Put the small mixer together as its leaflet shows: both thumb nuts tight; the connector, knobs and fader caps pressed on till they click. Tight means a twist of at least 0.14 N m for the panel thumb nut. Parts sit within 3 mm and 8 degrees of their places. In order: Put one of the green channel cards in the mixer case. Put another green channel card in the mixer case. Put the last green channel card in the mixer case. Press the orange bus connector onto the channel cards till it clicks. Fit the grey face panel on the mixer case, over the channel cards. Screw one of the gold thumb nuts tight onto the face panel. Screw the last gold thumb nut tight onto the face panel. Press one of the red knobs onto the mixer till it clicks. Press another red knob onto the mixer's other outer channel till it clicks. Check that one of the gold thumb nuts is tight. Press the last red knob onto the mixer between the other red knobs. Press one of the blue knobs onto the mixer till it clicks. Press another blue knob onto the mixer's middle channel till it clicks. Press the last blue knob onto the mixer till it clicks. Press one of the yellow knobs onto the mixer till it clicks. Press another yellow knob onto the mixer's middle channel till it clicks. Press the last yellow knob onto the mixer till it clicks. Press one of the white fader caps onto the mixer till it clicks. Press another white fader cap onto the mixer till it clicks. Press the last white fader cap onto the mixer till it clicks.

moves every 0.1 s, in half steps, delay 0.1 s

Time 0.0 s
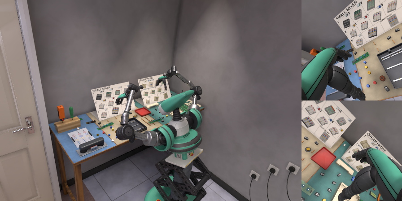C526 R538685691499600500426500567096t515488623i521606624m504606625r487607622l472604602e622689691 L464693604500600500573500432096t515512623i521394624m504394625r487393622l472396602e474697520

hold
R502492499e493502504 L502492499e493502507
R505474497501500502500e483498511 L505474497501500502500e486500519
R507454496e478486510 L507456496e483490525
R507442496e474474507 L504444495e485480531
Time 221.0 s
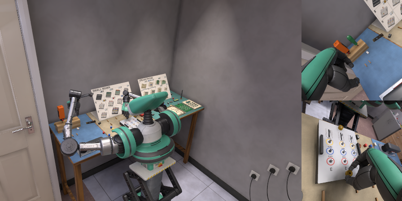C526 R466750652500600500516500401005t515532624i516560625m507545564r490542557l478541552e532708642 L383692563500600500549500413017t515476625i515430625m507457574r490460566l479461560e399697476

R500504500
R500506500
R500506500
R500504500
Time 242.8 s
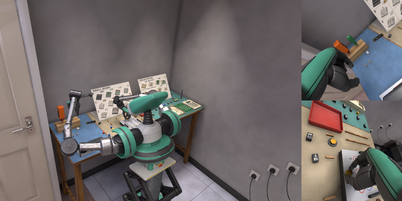C526 R466752653500600502599500516007t516532624i515563626m507545563r490543556l478542551e520684634 L383692563500600500549500413017t515476625i515430625m507457574r490460566l479461560e400697476

R501502497497500499500t501497500i500502500
Rt500497500i500503500
Ri500503500
Ri500503500
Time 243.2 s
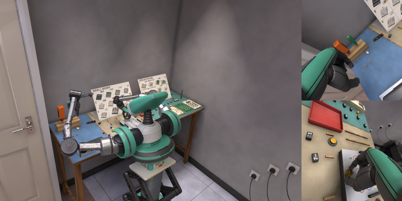C526 R465752653500600501599500516011t516529624i515565625m507545563r490543556l478542551e520684634 L383692563500600500549500413017t515476625i515430625m507457574r490460566l479461560e400697476

Ri499503500
hold
R500500500500488500500
R500500500500470500500
R500500500501438502500e525474505
R499498498501410502500i500501500
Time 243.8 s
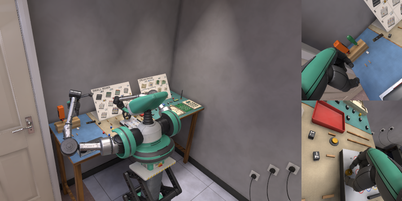C526 R465752653501600500597499525012t516529624i515567625m507545563r490543556l478542551e521684634 L383692563500600500549500413017t515476625i515430625m507457574r490460566l479461560e400697476

R500498500501390502500e553460508
R500498500503382501500m500499503r500498502l500499502
R500496500503380501500t499499500i500499500m500499506r500499504l500499503
R499496498503380501500e596482516
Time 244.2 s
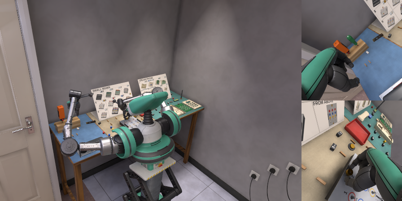C526 R465752653500600500558500582012t516529624i515568625m507545564r490543556l478542551e531677636 L383692563500600500549500413017t515476625i515430625m507457574r490460566l479461560e400697476

R502496499501380502500m500500505r500500502l501498503
R502496499501380502500t500499501m499500505r501497504l501499503
R503496501502380503500m499499504r500498504l500500503
R501496502504382502500m500500502r500498503l500500503
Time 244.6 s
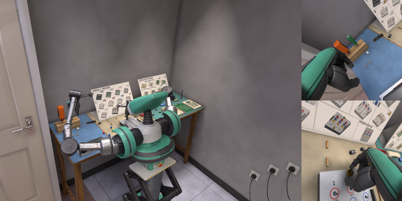C526 R465752653501600500478501597013t515528624i515567625m507544571r490541561l478540555e551676639 L383692563500600500549500413017t515476625i515430625m507457574r490460566l479461560e400697476

R500496504504392502500m500500502r500500502
R500498504502404503500r500500502
R500498504499412503500l501500501
R502498506501418502500r500501502
